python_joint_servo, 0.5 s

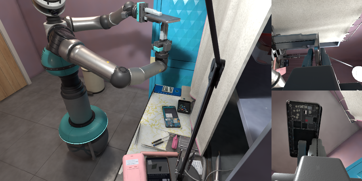R joints 57 52 -67 79 72 98 73, 447 -313 1101, 0 0 100, 99 11 0, 1. L joints 87 0 -66 83 87 -25 86, 412 -311 1108, 14 -99 -3, 0 -3 100, 18. Torso joints 73. Camera 19 -903 1246, 35 72 -60, 90 -44 -1
right.servo_j([1.000, 0.915, -1.172, 1.374, 1.252, 1.702, 1.268])
right.gripper.move(0.001)
left.servo_j([1.514, 0.002, -1.145, 1.442, 1.523, -0.442, 1.502])
left.gripper.move(0.018)
torso.move(0.073)

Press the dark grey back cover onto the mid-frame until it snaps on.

right.gripper.move(0.000)
left.servo_j([1.505, 0.055, -1.136, 1.508, 1.509, -0.448, 1.531])
